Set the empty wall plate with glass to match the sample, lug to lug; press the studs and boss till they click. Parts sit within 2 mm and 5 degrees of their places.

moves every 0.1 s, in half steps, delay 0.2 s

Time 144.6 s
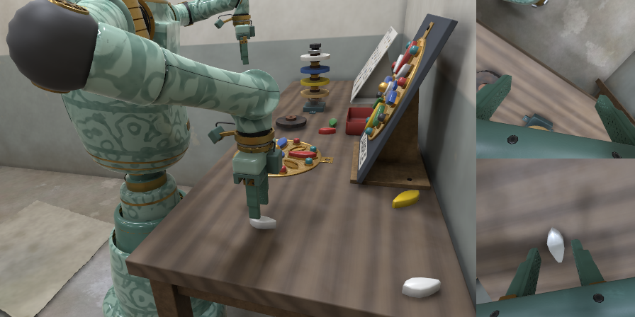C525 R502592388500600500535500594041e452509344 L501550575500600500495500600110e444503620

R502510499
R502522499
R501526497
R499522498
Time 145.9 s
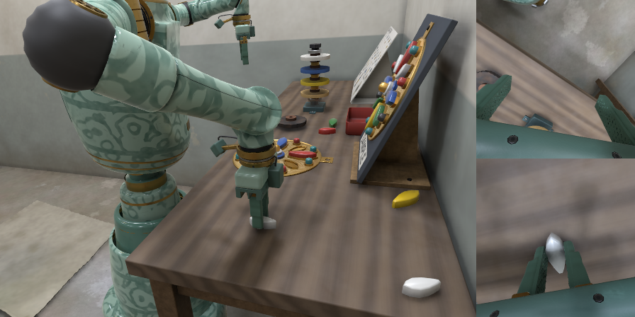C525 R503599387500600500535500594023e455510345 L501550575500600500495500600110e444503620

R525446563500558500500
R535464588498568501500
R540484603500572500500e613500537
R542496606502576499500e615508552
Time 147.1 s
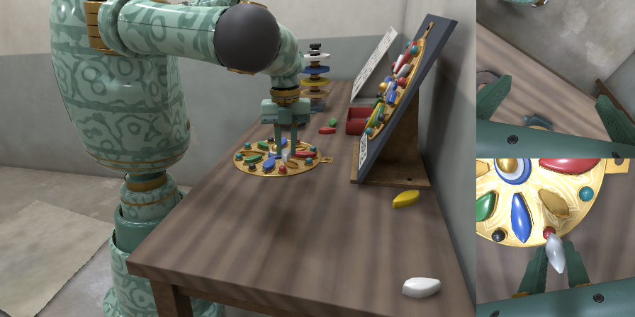C525 R523586442499600499598500478023e503515375 L501550575500600501495499600110e444503620

R539506601501572497500
R534516586501564497500
R527526567501552497500
R519530540501536497500
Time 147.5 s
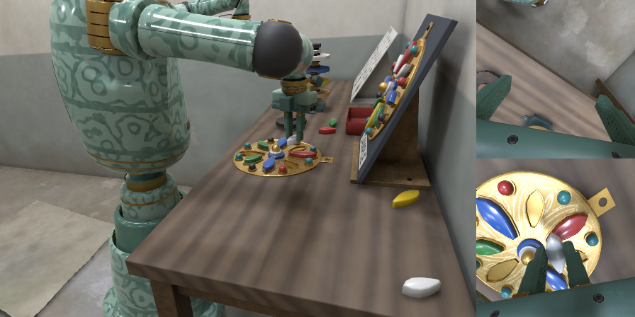C525 R531587466499600499570500428023e514521397 L501550575500600501495499600110e444503620

R510528517501522497500
R504518505502512499500
hold
R499500498
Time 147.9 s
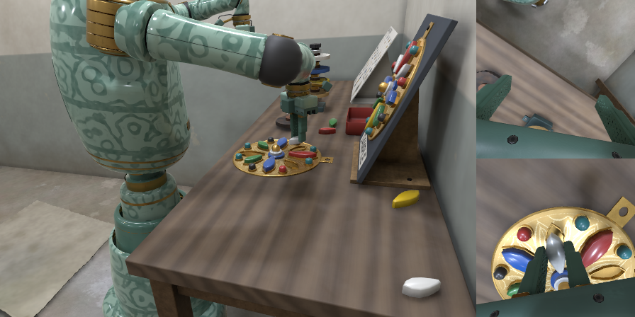C525 R535593477500600499546500411023e515527408 L501550575500600500495500600110e444503620

hold
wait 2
R499502498
R499506498
R499510498
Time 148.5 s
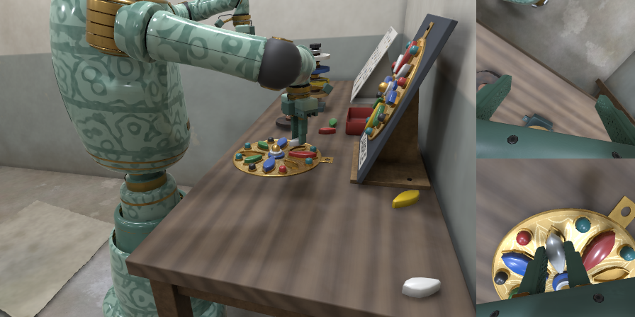C525 R536594477500600500544500410023e515528408 L501550575500600500495500600110e444503620

R500510500
R500510500
R500510500
R498510501
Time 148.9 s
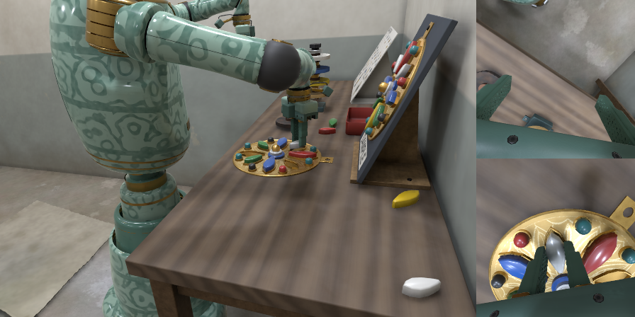C525 R536596476500600500544500410023e514529408 L501550575500600500495500600110e444503620

R498508501
R499506498
hold
R499504498
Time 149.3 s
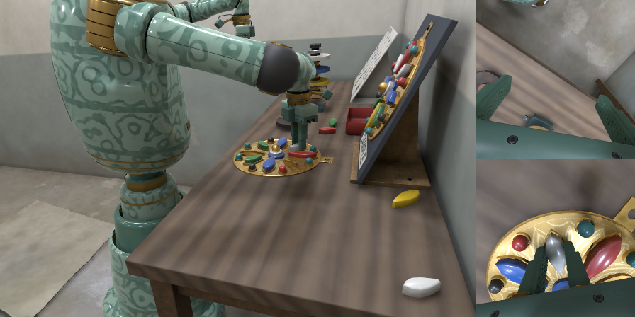C525 R535598477500600500544500410023e514531409 L501550575500600500495500600110e444503620

hold
hold
R500500500
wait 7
R500500500500500500510
R500500500500500500509
hold
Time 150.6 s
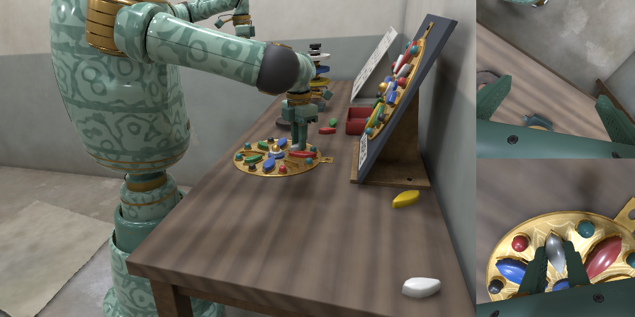C525 R536598477500600500544500410023e514531409 L501550575500600500495500600110e444503620

hold
R497494499
R498476496500506500500
R501460488500514500500
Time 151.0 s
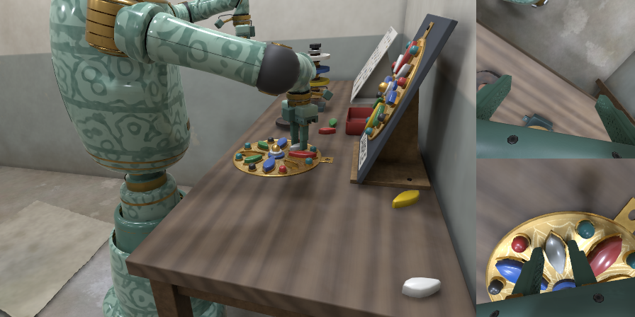C525 R536598477500600500544500410032e514531409 L501550575500600500495500600110e444503620

R505454460500536500500
R509458430500560500509
R512474408500572500500
R514490398500574500500
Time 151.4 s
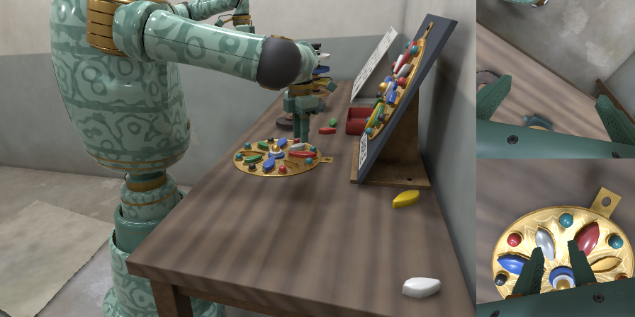C525 R536591473500600500531500405032e514527404 L501550576500600500495500600110e444503620

R513498397498574501500
R513498397498576501500
R513500397500576500500
R515500396500574500500
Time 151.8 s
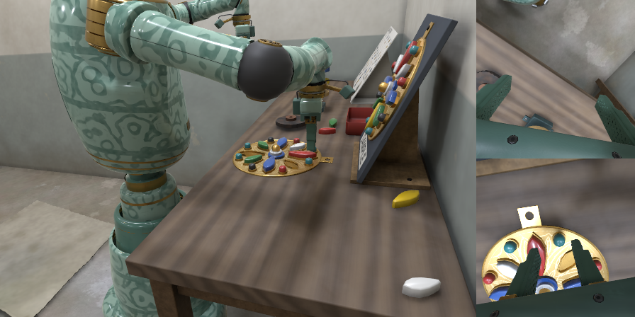C525 R540588448500600500468500405041e507527386 L501550575500600500495500600110e444503620

R515500396498574501500
R513500397498576501500
R513498397500576500500
R513498397500574500500
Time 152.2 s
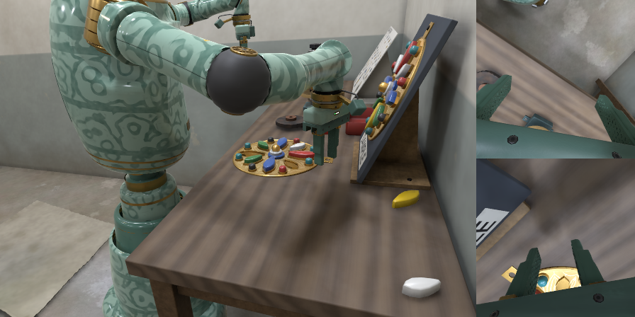C525 R544588425500600500421500439041e497528372 L501550575500600500495500600110e444503620

R515500396497574499500
R516500397497574499500
R514498398500574500500
R513498397500574500500
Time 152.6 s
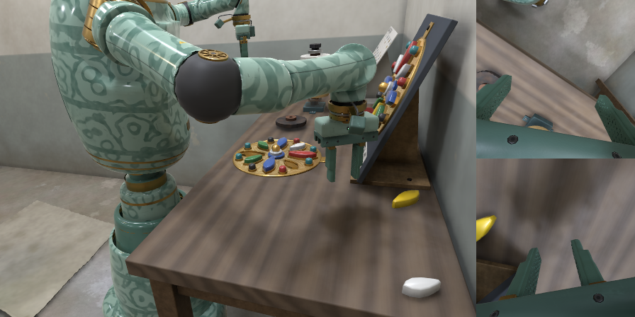C525 R547588405500600500401500485041e488527363 L501550575500600500495500600110e444503620

R515498396499574498500
R515500396497576499500
R513500397497576499500
R513500397499574498500
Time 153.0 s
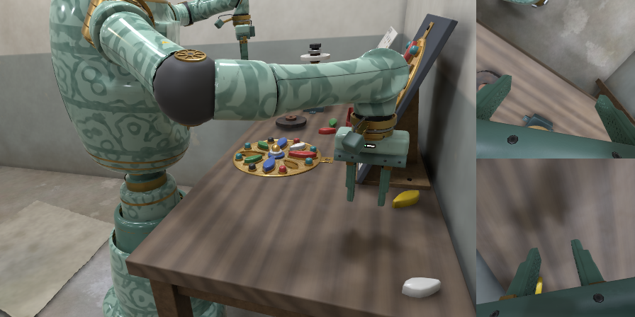C525 R551587379500600500413500549041e482526358 L501550575500600500495500600110e444503620

R513500397500574500500
R513502401500572500500
R513506414497562499500
R511512430497552499500
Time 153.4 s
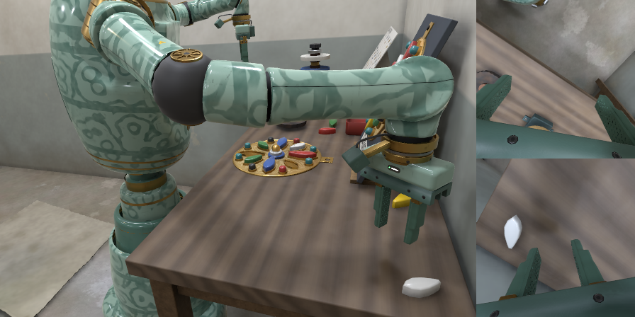C525 R554588356500600501454499589041e482526358 L501549575500600500495500600110e444503620

R508518452497538499500
R503520474497522499500
R502512490497510499500
hold
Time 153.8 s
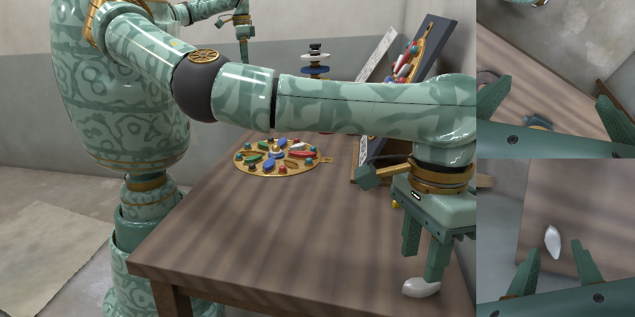C525 R556591342500600501488499599041e487527362 L501550575500600500495500600110e444503620

R501500502
hold
R500502500
R498512501
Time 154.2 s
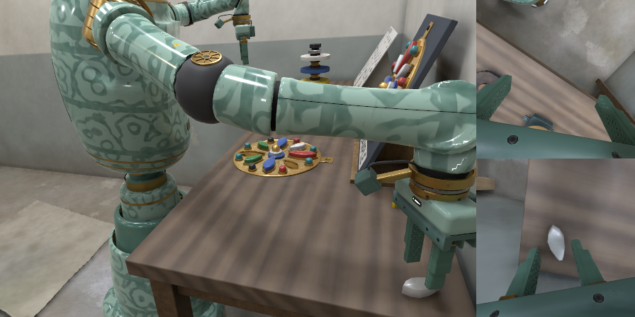C525 R557592342500600500491500600041e488527363 L501550575500600500495500600110e444503620

R497522504
R498524501
R500522500
R500516500
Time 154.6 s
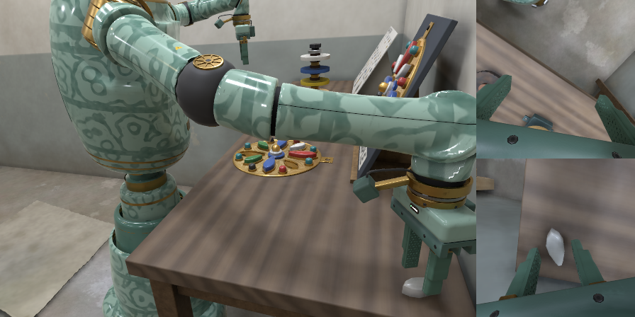C525 R556596342500600500490500600041e488529363 L501550575500600500495500600110e444503620

R500510500500500500476
hold
hold
hold
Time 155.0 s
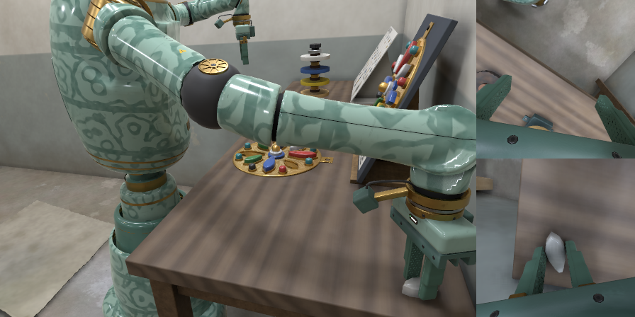C525 R557599342500600500491500600023e489530365 L501550575500600500495500600110e444503620

R497496499
R496478502500496500500
R498456510500488500500
R492446535502474499500
R483448563502460499500
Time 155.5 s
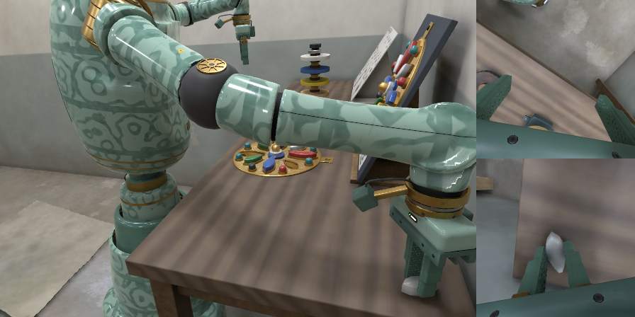C525 R556597342500600500489500599023e488530364 L501550575500600500495500600110e444503620

R475464592501450502500
R469484612501444502500
R469494621503442501500
R467500622504442503500
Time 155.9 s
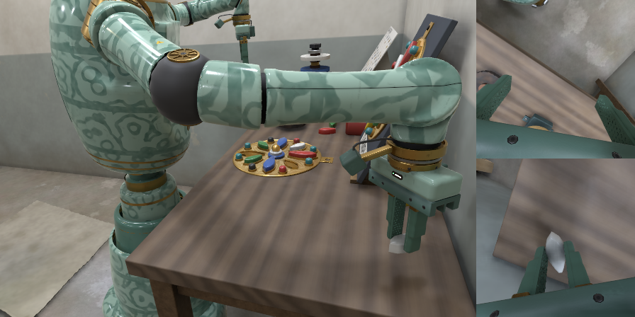C525 R553587355501600499462501593023e480526357 L501549575500600500495500600110e444503620

R467500622501442502500
R467500622501442502500
R468500624503442501500
R468500624503440501500
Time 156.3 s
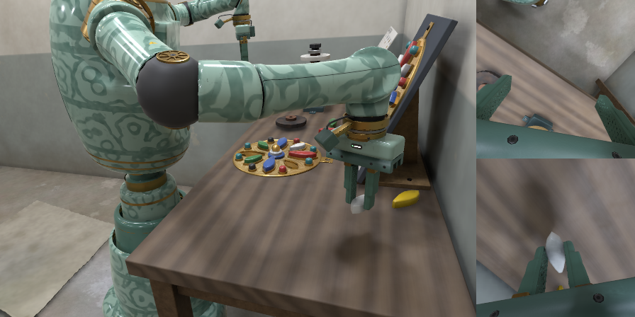C525 R545586381501600499426501567023e478526355 L501550575500600500495500600110e444503620

R469500625501440502500
R470500623501442502500
R470498623500442500500
R469498621500442500500
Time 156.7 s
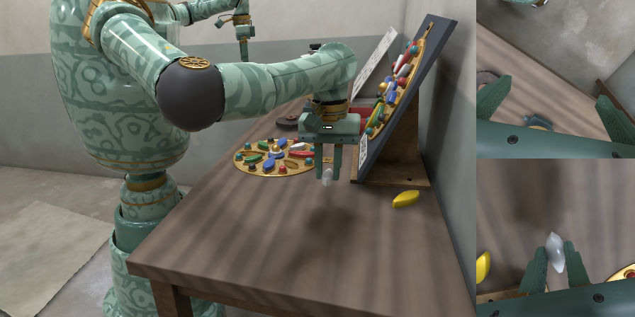C525 R538586408500600499404500528023e484529360 L501550575500600501495499600110e444503620

R470502614503446501500
R473506606503450501500
R475514587500456500500
R481522567500464500500
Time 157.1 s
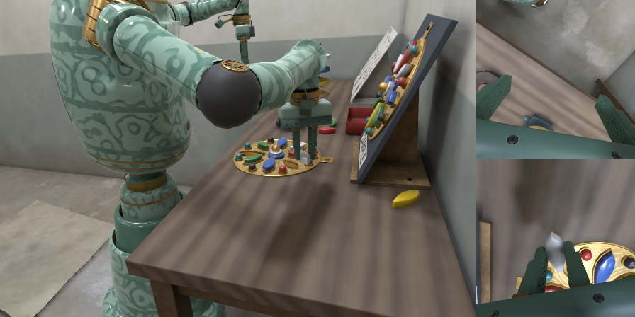C525 R532586431500600499401500490023e495532371 L501550575500600501495499600110e444503620

R490528540502476499500
R495528518502486499500
R498516505
R498504501500498500500
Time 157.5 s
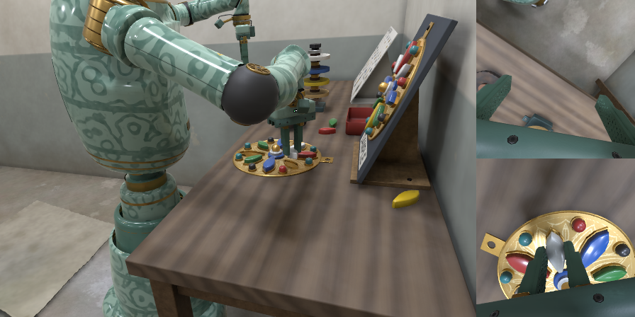C525 R527591449500600500409500459023e501536382 L501550575500600500495500600110e444503620

hold
hold
hold
R501504502
R499508503500498500500
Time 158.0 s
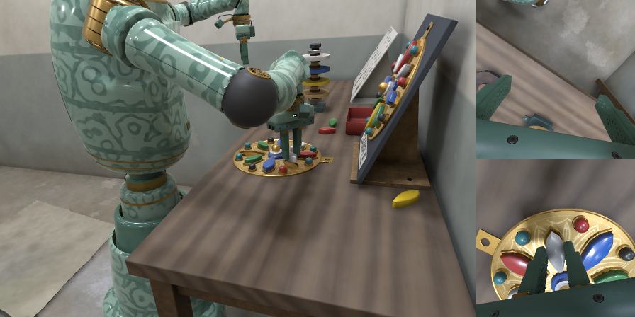C525 R526594450500600500410500456023e501537382 L501550575500600500495500600110e444503620

R499508503
R500506500
R500506500
R500508500
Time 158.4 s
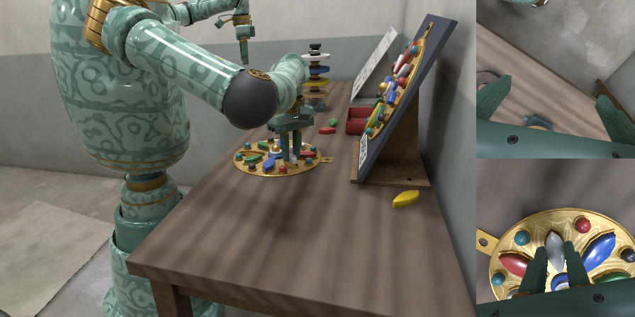C525 R526595451500600500411500455023e501537383 L501550575500600500495500600110e444503620

R500508500
R499506498
R497506499
R498506501e502494499
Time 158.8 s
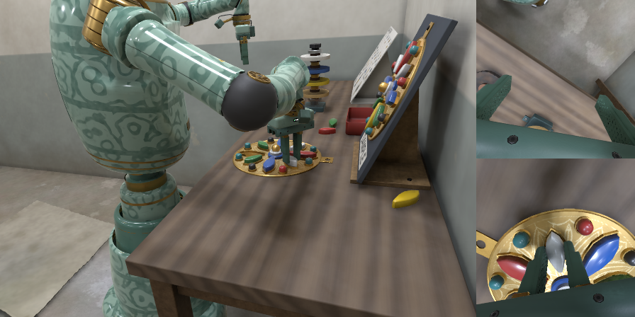C525 R527597451500600500411500455023e501538383 L501550575500600500495500600110e444503620

R500504500e506490499
R500502500e506490499
hold
hold
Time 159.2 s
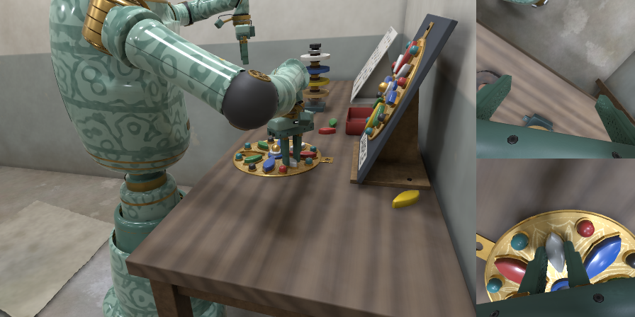C525 R526598451500600500411500455023e501538383 L501550575500600500495500600110e444503620

R500500500
hold
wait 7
R500500500500500500510
R500500500500500500509
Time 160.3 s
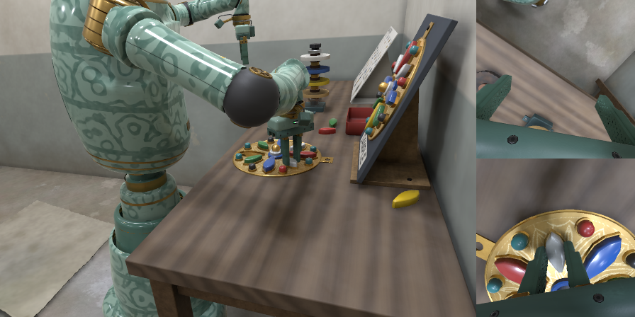C525 R526598451500600500411500455023e502537383 L501550575500600500495500600110e444503620

hold
hold
R499490498
R499472498500498500500
R502460486501488497500
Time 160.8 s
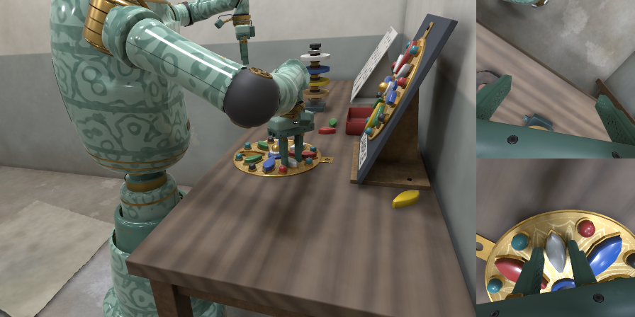C525 R527598451500600500411500455032e502537383 L501550575500600500495500600110e444503620

R510456460504470494500
R518460432506452490500
R523476407506442488500
R530490395504438485514
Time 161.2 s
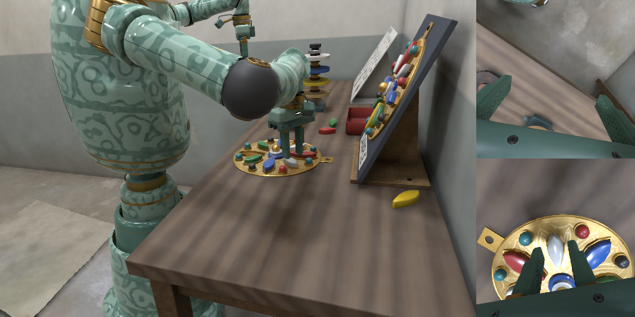C525 R528591446503600501416503445032e501532378 L501550575500600500495500600110e444503620

R538496393503436483500
R549498397500436482500
R566500405500436480500
R581498419500436480500
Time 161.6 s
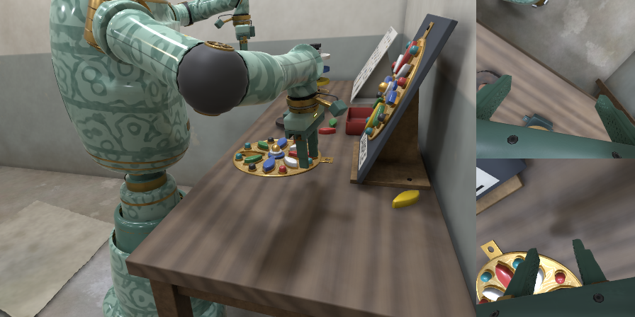C525 R535587425512599508451513414046e487524361 L501550575500600500495500600110e444503620

R595498435497438479500
R601498448493440477500
R598500460493442477500
R590504471494450478500
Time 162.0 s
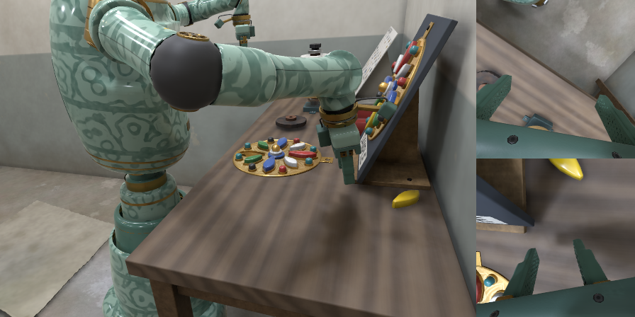C525 R553587407520597516499516401046e483521357 L501549575500600500495500600110e444503620

R576510479493460481500
R557516489495468485500
R535520499496478491500
R517518503497488495500
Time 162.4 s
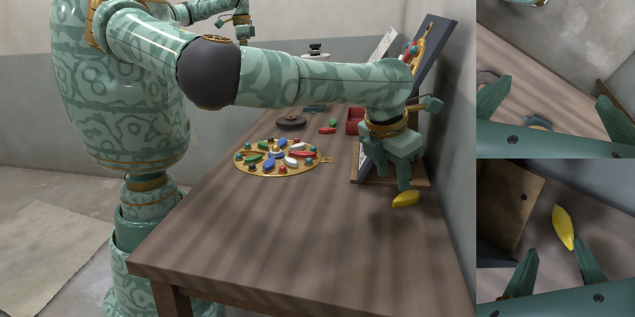C525 R572589400528594521539509408046e490523363 L501550575500600500495500600110e444503620

R506510504
hold
hold
hold
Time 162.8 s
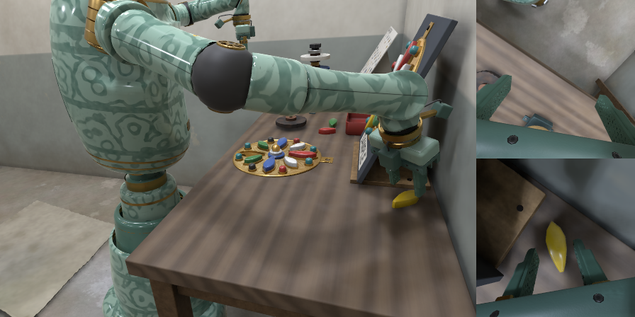C525 R578592399530593523549506413046e493525367 L501550575500600500495500600110e444503620

hold
R504510503
R506520504
R507522506
R506518504499500498500
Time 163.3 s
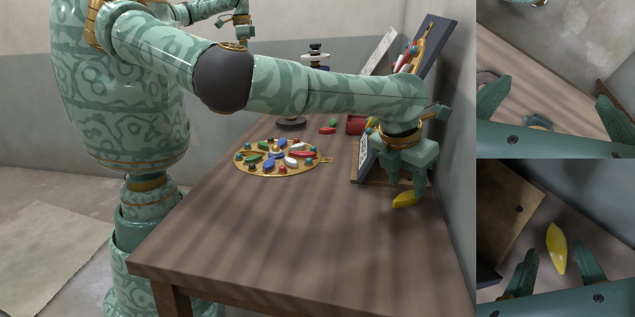C525 R578594400530593523549506413046e494526367 L501550575500600500495500600110e444503620

R504514503
R502510504
R502506504
R503502501500500500476
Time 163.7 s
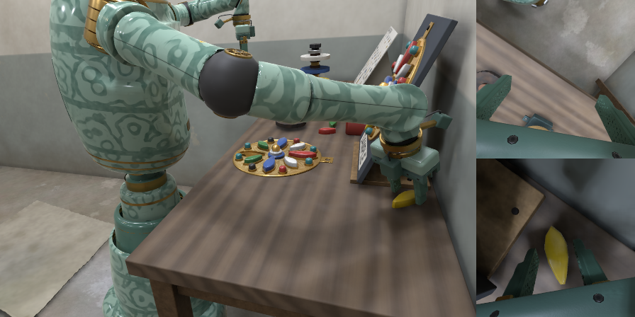C525 R579598401531592523549505413046e495528369 L501550575500600500495500600110e444503620

R500500500
hold
hold
R499496498
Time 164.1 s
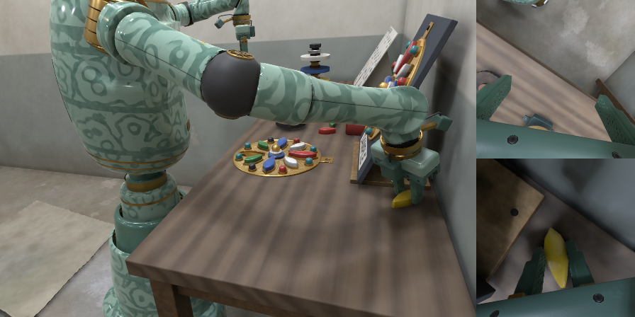C525 R580599401530592523549505413028e496528370 L501550575500600500495500600110e444503620

R491478495498494501500
R480458490494486501500
R454446486490470502500
R428446492486452504500
R402464509484440508500
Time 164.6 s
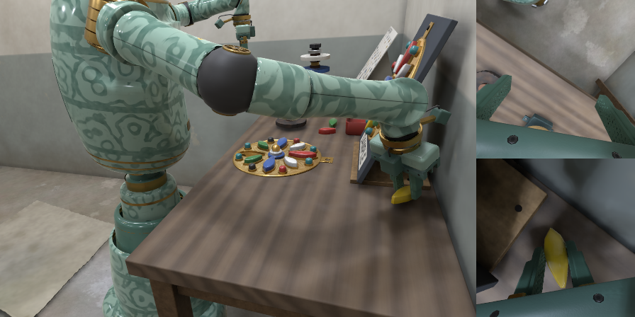C525 R578594400529593522553503415028e494526368 L501550575500600500495500600110e444503620

R386486530484434508500
R390498558486432509500
R402500582489432510500
R413502597492430511500e521490512
